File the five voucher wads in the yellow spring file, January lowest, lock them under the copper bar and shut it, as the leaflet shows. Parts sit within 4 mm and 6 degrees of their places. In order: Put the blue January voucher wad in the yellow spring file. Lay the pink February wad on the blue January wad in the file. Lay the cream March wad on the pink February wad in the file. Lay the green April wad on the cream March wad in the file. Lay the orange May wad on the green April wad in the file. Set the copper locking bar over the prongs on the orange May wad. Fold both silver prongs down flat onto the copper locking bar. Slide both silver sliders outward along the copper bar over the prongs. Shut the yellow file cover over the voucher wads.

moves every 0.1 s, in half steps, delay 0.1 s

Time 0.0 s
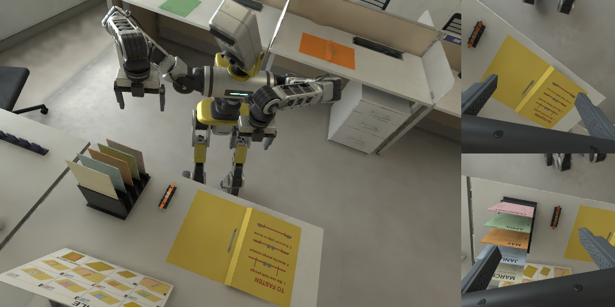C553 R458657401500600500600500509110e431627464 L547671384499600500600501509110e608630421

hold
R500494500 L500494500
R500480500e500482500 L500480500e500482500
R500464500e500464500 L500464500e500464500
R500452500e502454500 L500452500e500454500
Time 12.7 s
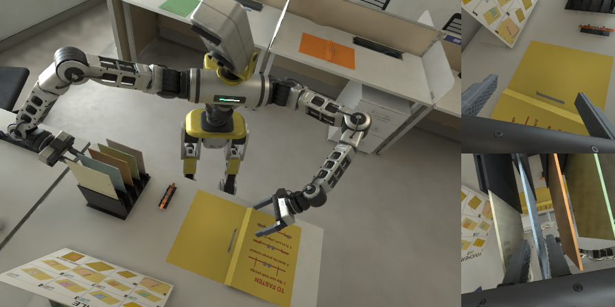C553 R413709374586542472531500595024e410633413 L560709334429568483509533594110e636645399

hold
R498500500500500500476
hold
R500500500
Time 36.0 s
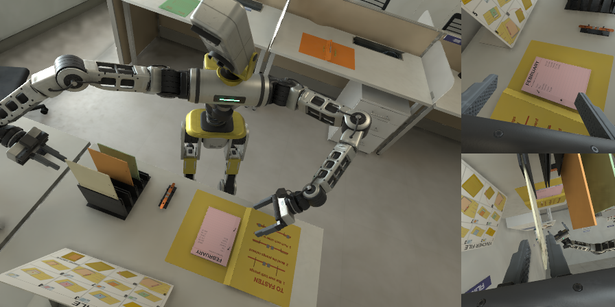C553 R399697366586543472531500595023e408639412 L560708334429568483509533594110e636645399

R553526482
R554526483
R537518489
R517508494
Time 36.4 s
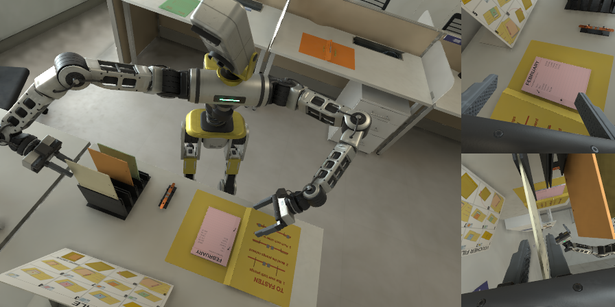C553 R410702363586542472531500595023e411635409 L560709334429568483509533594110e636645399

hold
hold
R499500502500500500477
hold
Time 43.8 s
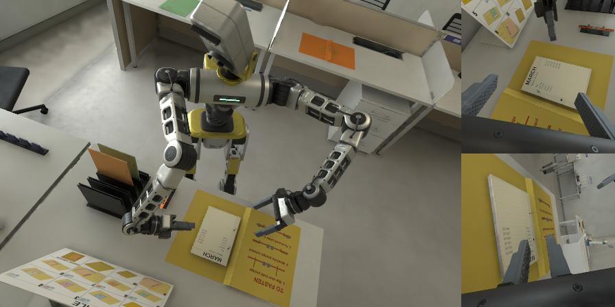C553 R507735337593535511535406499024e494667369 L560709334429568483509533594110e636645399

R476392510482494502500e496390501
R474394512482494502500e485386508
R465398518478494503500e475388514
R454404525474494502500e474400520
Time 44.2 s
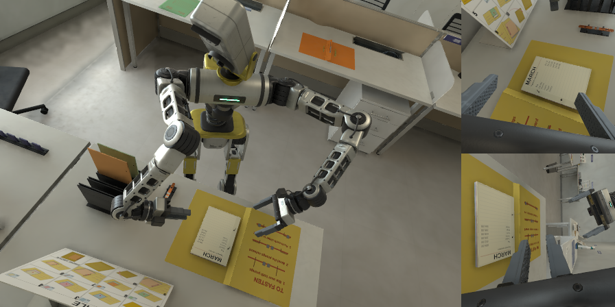C553 R501712340592538509537408514024e491644370 L560709334428568483509533594110e636645399

R440416534472494502500e467410524
R430430543470494505500e464426523
R420448551466492506500
R415464557466492506500e451454518
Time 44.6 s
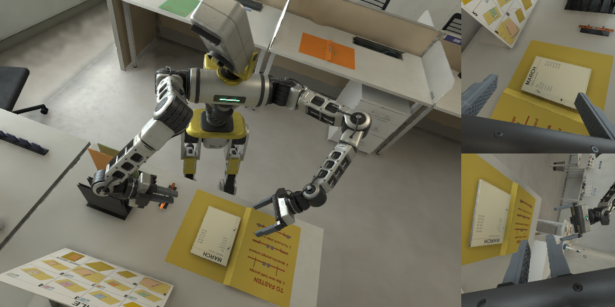C553 R486697349590543503539415535024e484628375 L560708334428568483509533594110e636645399

R411474560466492504500e431454520
R409480560466492504500e416452526
R407482560464492506500e413456530
R407482560464492506500e419466531
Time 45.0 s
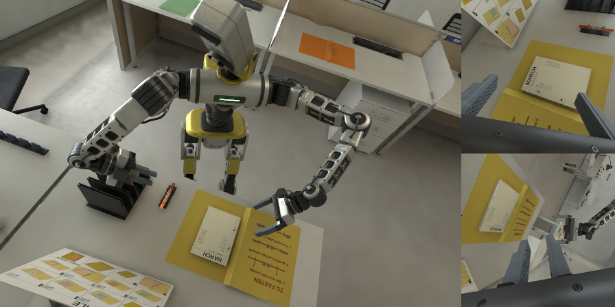C553 R467692361589545496539428557024e468618380 L560708334428568483509533594110e636645399

R409482560466492506500e413468541
R409484560466494506500e407470552
R405488561464494506500e412480553
R405490561464492506500e409486560
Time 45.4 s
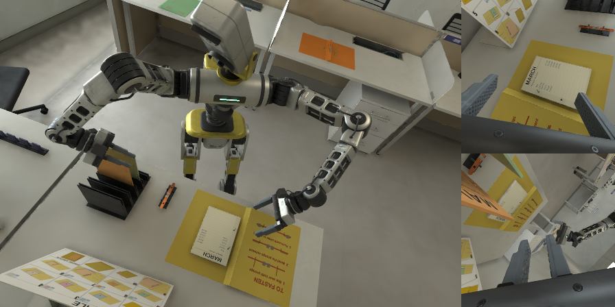C553 R448689374588547488538447575024e449612390 L560709334428568483509533594110e636645399

R406492557466492506500e408490571
R406496557466492506500e413500567
R404500557464494506500
R404502555464494504500
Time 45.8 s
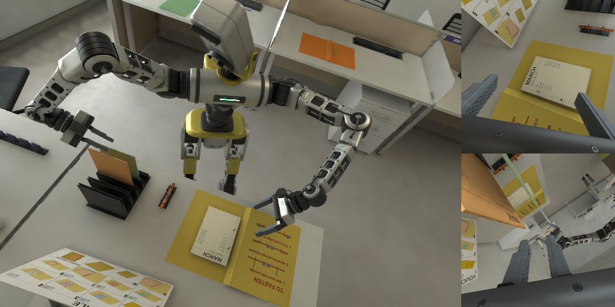C553 R428688387587546481536469588024e431612404 L560708334428568483509533594110e636645399

R404508555464494504500
R407516552466492506500
R426542544470494505500
R448572533474496504500
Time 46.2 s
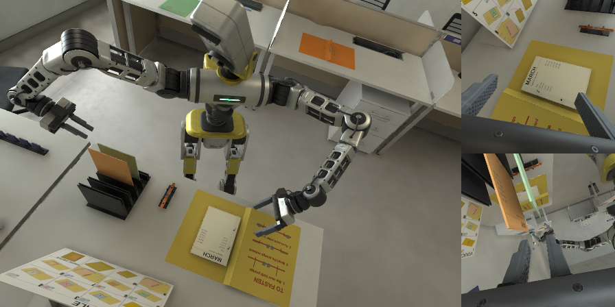C553 R409692398586543474532493595024e416621414 L560709334428568483509533594110e636645399

R479592515
R504596501494500501500
R513584495
R511566495500500502500
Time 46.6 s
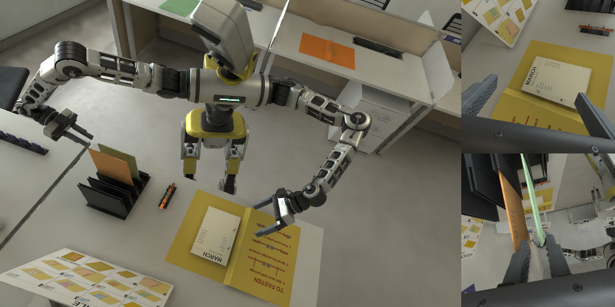C553 R408711399586542472531500595024e408634417 L560709334429568483509533594110e636645399

R506538499
hold
R502500500
hold
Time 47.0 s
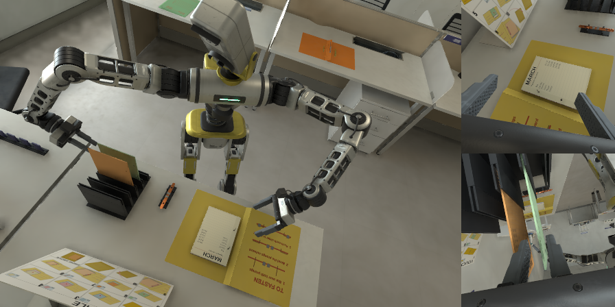C553 R409716399586542472531500595024e407637417 L560709334429568483509533594110e636645399

R503502497
R525512492
R548522485
R556526483
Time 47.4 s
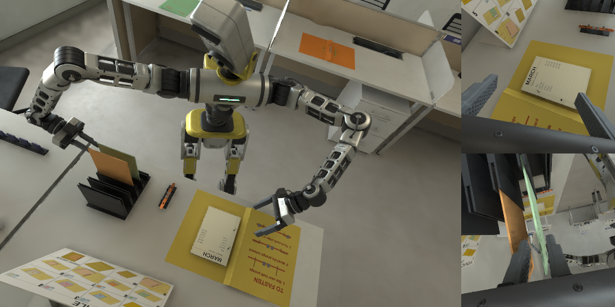C553 R414718397586542472531500595024e407636416 L560709334429568483509533594110e636645399

R548524487
R529514491
hold
hold
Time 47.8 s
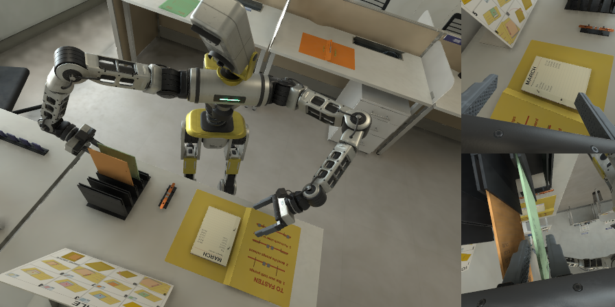C553 R420722395586542472531500595024e408635415 L560709334429568483509533594110e636645399

R499500502500500500476
hold
R500500500
hold
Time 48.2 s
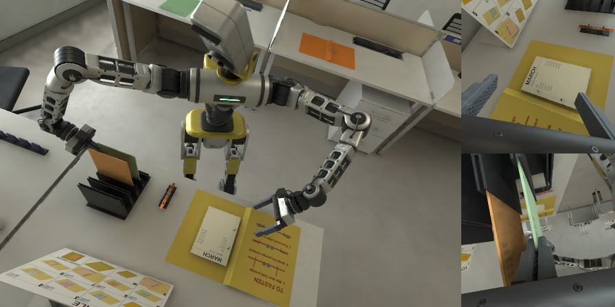C553 R420722395586542472531500595003e408635415 L560709334429568483509533594110e636645399

R502494500
R509464496
R519430494
R530408489502500500500
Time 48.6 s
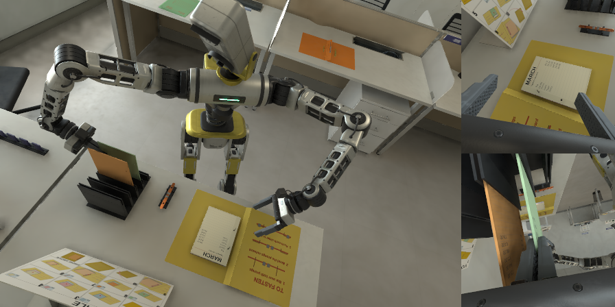C553 R422714395586543472531500595003e412629413 L560709334429568483509533594110e636645399

R542404484503500497500e568424468
R560418476509502496500e577430462
R578436465514502497500
R588446461518502496500
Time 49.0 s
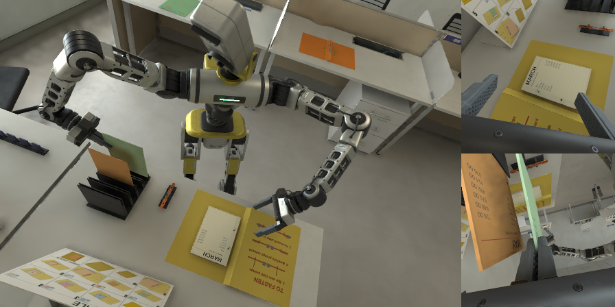C553 R435697390586544474532494594003e427613407 L560709334429568483509533594110e636645399

R591454458521502495500
R592466452525504494500
R589478449532506495500
R582490446536506494500e574488466
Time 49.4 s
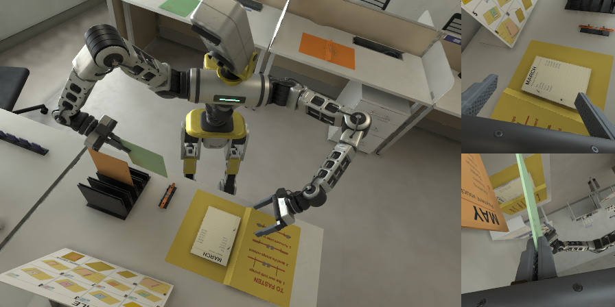C553 R454689380587546479535475590003e446605400 L560709334429568483509533594110e636645399

R574502446536506494500e562500465
R568510447537506493500e557510462
R566512448537508493500e555516461
R565512446537508493500e551518464
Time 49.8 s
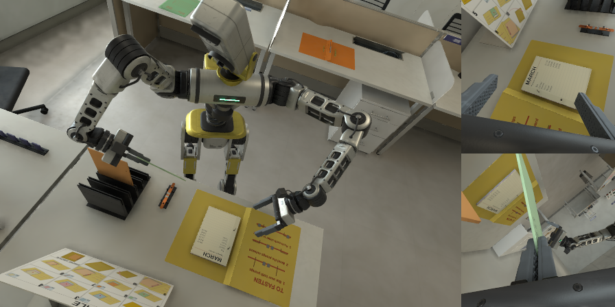C553 R469691369588547488537450578003e459607392 L560709334429568483509533594110e636645399

R564512446536506494500e548520466
R564512446536506494500e554526467
R564512448537508493500e565534462
R564516448538508495500e561538463
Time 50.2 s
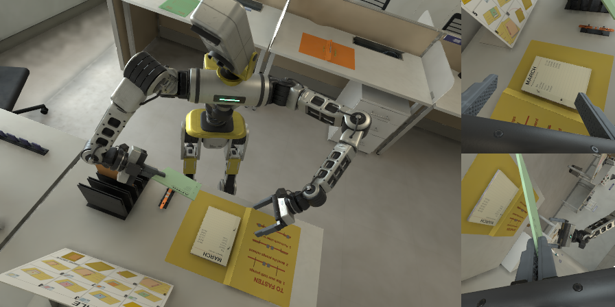C553 R483693358589545497538430560003e472612384 L560709334429568483509533594110e636645399

R564520448536506496500e556544467
R562530451536506494500e557558464
R561542455537508493500e559570462
R560556457537508493500e553580463
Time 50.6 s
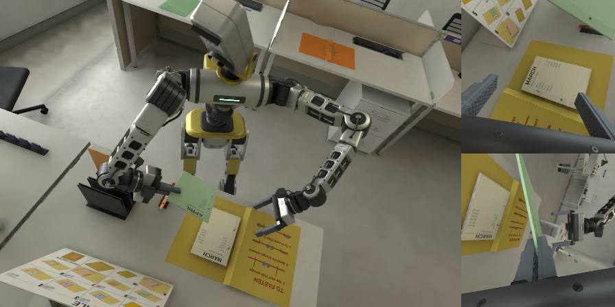C553 R497700347591542505537415537003e484624377 L560709334429568483509533594110e636645399

R558566460536508494500e543588465
R555578463536508494500e532592470
R553584463534508494500e523596474
R552590465534506496500e513602478
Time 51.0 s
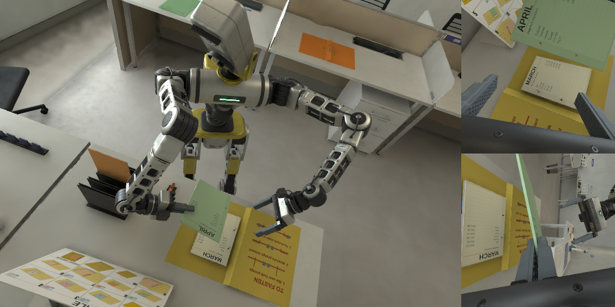C553 R509716339593536511535407511003e492644370 L560709334429568482509533594110e636645399

R548590468532506497500e505600485
R543592474526506496500e498598490
R534590478518506498500e491592496
R523578484510504500500e492578502
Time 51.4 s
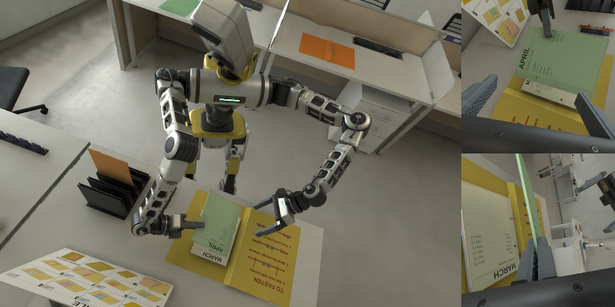C553 R519735334594531515532406491003e492665368 L560708334429568483509533594110e636645399

R514564489e497566507
R505536495e501544504
R501512498
hold
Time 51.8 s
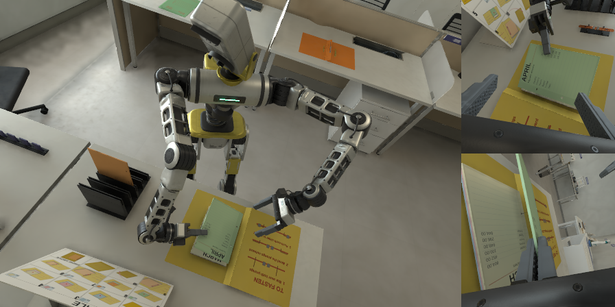C553 R521743332594531514532406489003e492674369 L560708334429568483509533594110e636645399

R498500500
hold
R498502500
R500504498
R500508498
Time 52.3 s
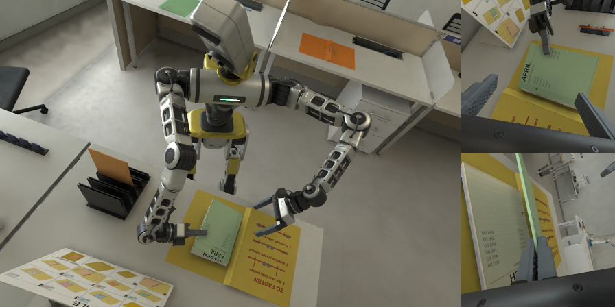C553 R521744332594531514533406489003e492674369 L560709334429568483509533594110e636645399

R498512500
R498516500500502498500e501518506
R500518500e501522506
R502520500e497524505
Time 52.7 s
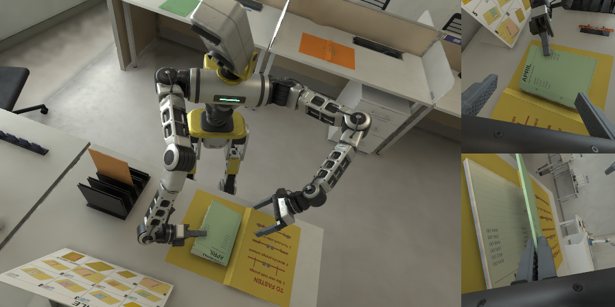C553 R521747332594530513532406489003e491678370 L560709334429568483509533594110e636645399

R500520500e495520505
R498518500500500500500e497520505
R498514500e499518504
R500508500
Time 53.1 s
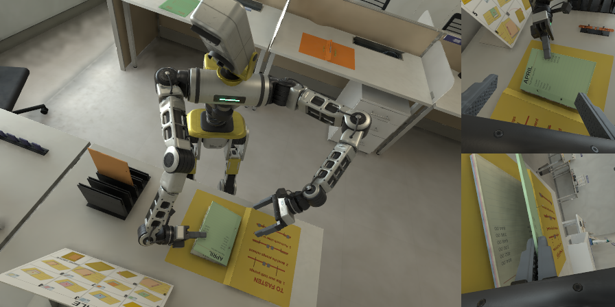C553 R521751332594531513532406489003e491682371 L560709334429568483509533594110e636645399

hold
R500500500
hold
R500500500500500500534
hold
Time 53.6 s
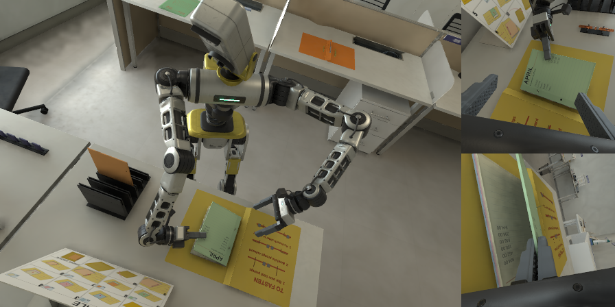C553 R521751332594531513532406489017e491683371 L560709334429568483509533594110e636645399

hold
hold
R500500500500500500530
hold
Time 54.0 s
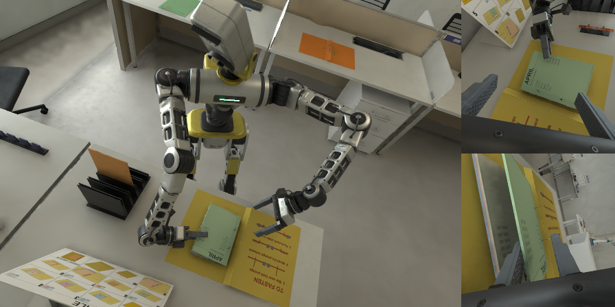C553 R521751332594531513532406489066e491683371 L560709334429568483509533594110e636645399

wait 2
R496500501
R483498506
R466496512500500500460
R450490516498500500460
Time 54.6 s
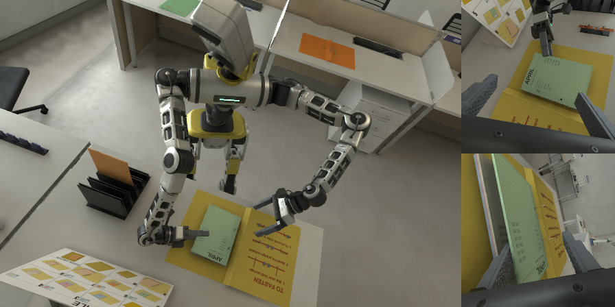C553 R518751333594531513532406489067e490682370 L560709334429568483509533594110e636645399

R446478517496498501468
R454444515490498502500
R466412514486496501500
R476394512482496502500e528406496
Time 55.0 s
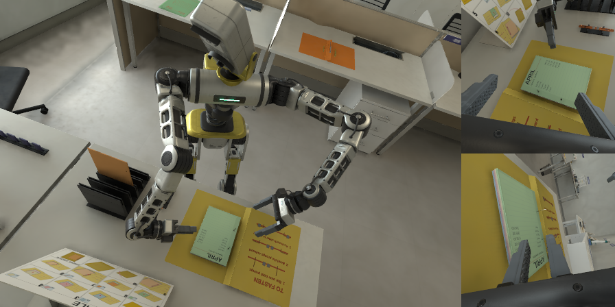C553 R508743336594532512533406494024e491673369 L560709334429568483509533594110e636645399

R476394510480496503500e510396498 Le500498500
R474394510480496503500e492386500
R468396514480494503500e485390508
R459400520476494503500e476394514
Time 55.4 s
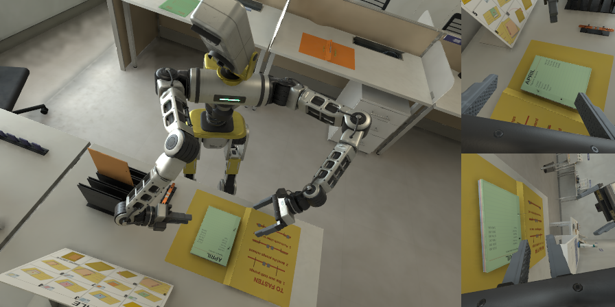C553 R502720339593536509535407509024e492650369 L560709334429568483509533594110e636645399

R449408526472494504500e473406518
R434422534468492503500e461416519
R421438541466492504500e455434517
R412456545466492506500e450452514
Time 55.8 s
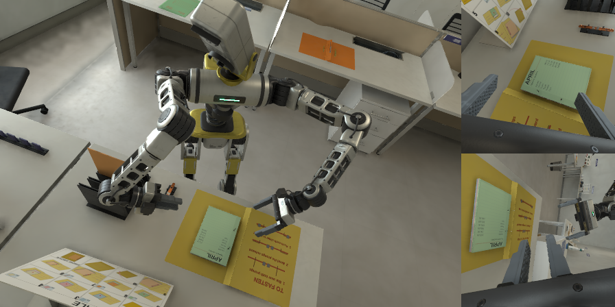C553 R490702345591540505537412530024e484632373 L560708334428568483509533594110e636645399

R406468548466492506500e434454515
R405476549464492506500e422458518
R403480551464494504500e412458527
R403484551464494506500e412466529
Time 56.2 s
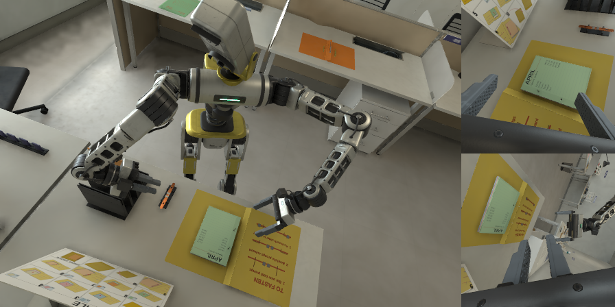C553 R471696355590544498538424553024e469623377 L560709334428568483509533594110e636645399

R403482549464492506500e410468537
R403482549466492506500e408472544
R403484549466492506500e408478548
R401488550464494506500e405482559
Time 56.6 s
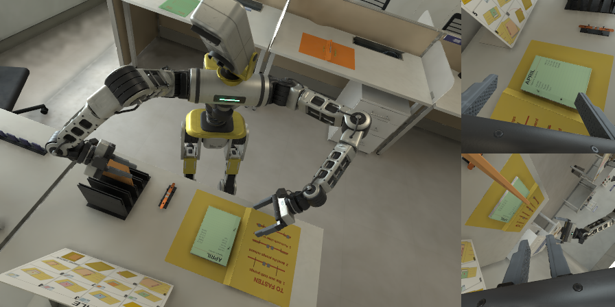C553 R450692366588546491538442572024e449616386 L560709334428568483509533594110e636645399

R403492549464494506500e410492562
R403494549464494506500e415504561
R402496547464494506500e413508569
R402502547464494504500e414518571
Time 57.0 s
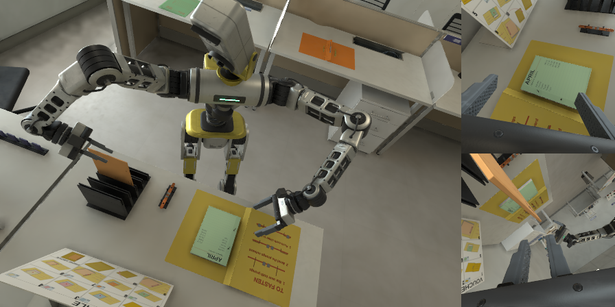C553 R429690376587546482536465586024e430616400 L560709334428568483509533594110e636645399

R400506548464492504500e422532563
R402512545464494506500
R411522541466494506500
R445550527474496504500
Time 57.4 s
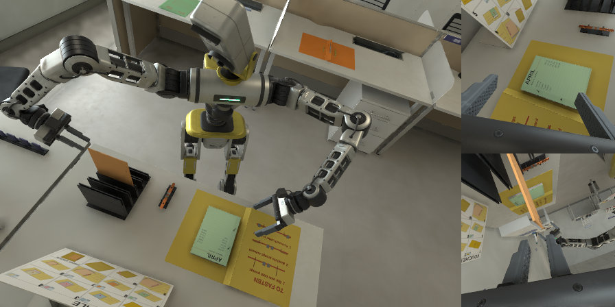C553 R408692386586544475533490594024e414625412 L560709334428568483509533594110e636645399

R482576512484498502500
R508578498
R513564495
R509536496
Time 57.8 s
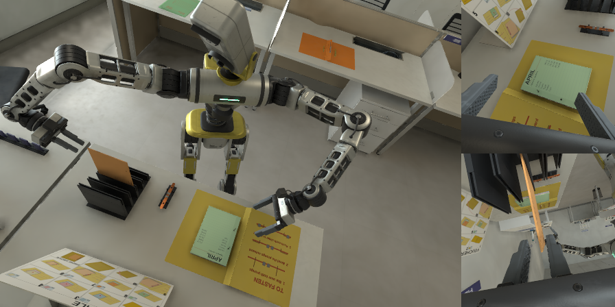C553 R404706388587542472531500595024e408635414 L560709334429568483509533594110e636645399

R504512499500500502500
hold
hold
R526512490
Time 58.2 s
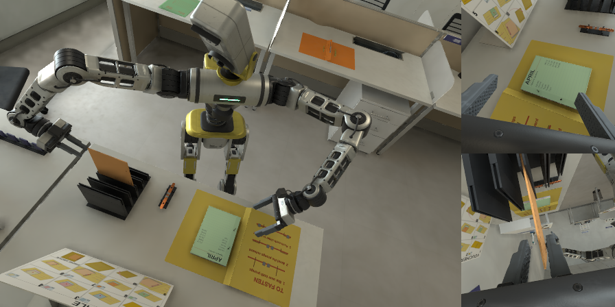C553 R405709388586542472531500595024e408636414 L560709334429568483509533594110e636645399

R552526484e507488494
R560528482e507488496
R548522485
R527514492
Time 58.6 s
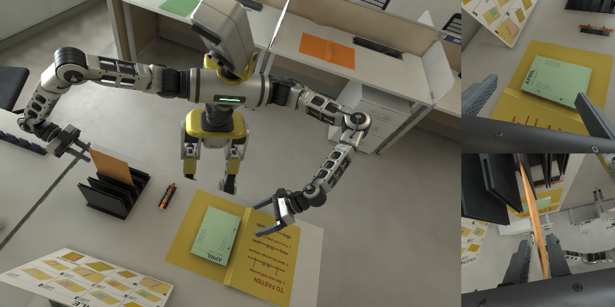C553 R415714385586542472531500595024e410634412 L560709334429568483509533594110e636645399

hold
R500500500
R500500500500500500476
hold
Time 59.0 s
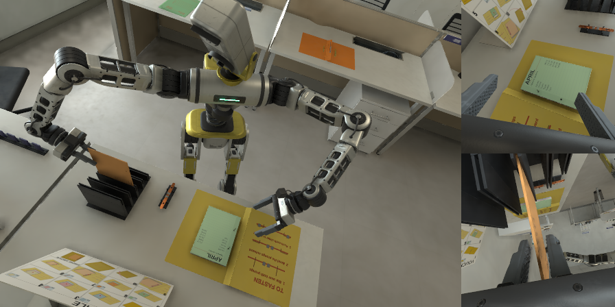C553 R417715385586542472531500595019e410633412 L560708334429568483509533594110e636645399

hold
hold
R502494500
R510462498
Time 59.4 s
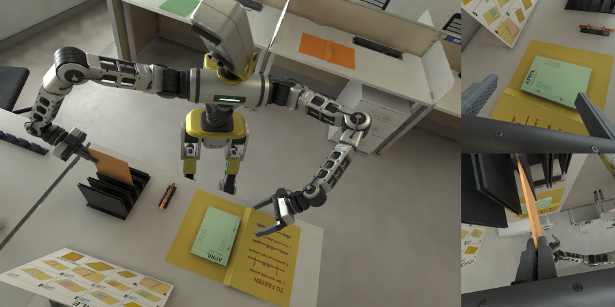C553 R417715385586542472531500595003e410633412 L560709334429568483509533594110e636645399

R521428493
R536408488504500499500
R551410480506500499500
R573438471512500497500
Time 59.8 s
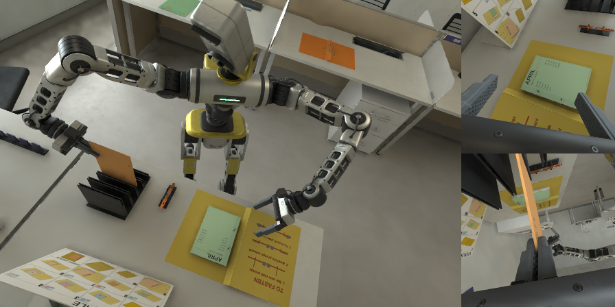C553 R424698382586544473531498595003e421618410 L560709334429568483509533594110e636645399

R594468464517502494500e561452478
R604488460523504495500e559464472
R603494456528504496500e562472467
R598502455532506495500
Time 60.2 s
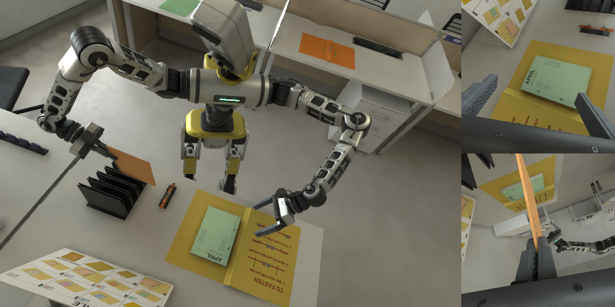C553 R445693374587545478533482593003e434610404 L560708334429568483509533594110e636645399

R594506454536506494500
R584510454537506493500
R574512456539506493500
R570514457539508493500e567518445
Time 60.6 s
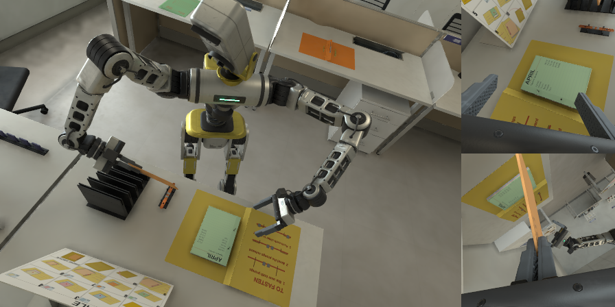C553 R463695364588546486536456583003e447610394 L560709334429568483509533594110e636645399

R570512457537508493500e586526437
R572512457537506493500e595534439
R570512457537506493500e591538448
R570514457537506493500e579540461
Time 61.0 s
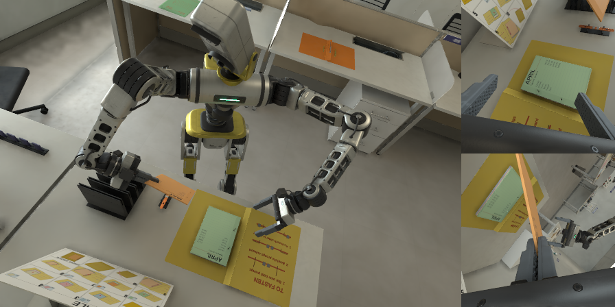C553 R478698355589545495537434565003e466616381 L560709334429568483509533594110e636645399

R570514457537506493500e567538470
R569520459537508493500e563546471
R567530460538508495500e563556471
R565542462540506495500e559566472
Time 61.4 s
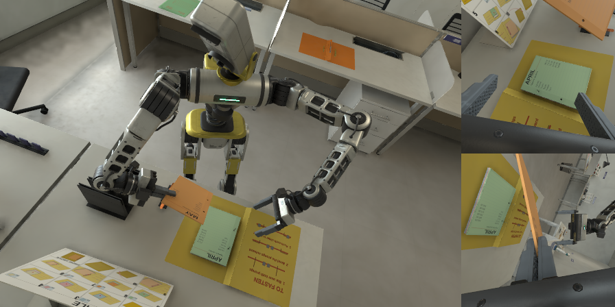C553 R493703346591542503537417542003e481626375 L560709334429568482509534594110e636645399

R564552465539506493500e549576472
R562564467537508493500e541586474
R561576470537508493500e532592478
R559584470538508495500e523596482
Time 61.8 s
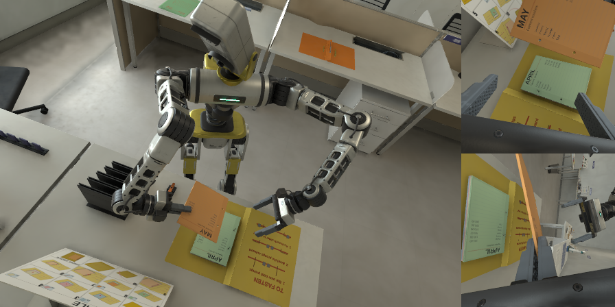C553 R507716339593536510534407515003e490644370 L560709334429568482509533594110e636645399

R555588471536508496500e513600487
R549590474530506495500e504598493
R542588478522506497500e495594497
R529580483512504499500e492584502
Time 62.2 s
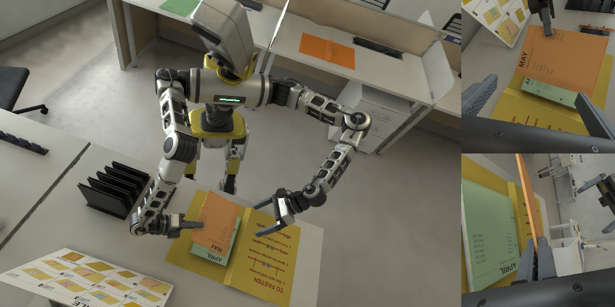C553 R518735334594530514531405492003e491665368 L560709334429568483509533594110e636645399

R516566490e497570507
R505540495500502500500e502544508
Re501514504
hold
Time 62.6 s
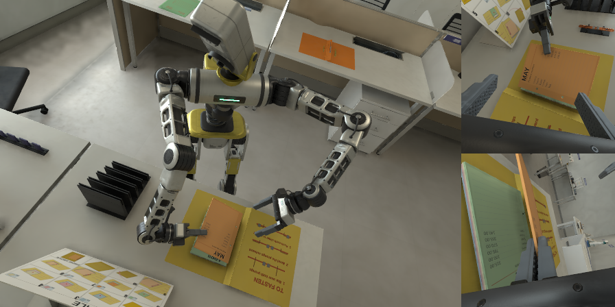C553 R521744333595529514531405490003e491675369 L560709334429568483509533594110e636645399

hold
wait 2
R502500501
R502502501500502500500
R502506501
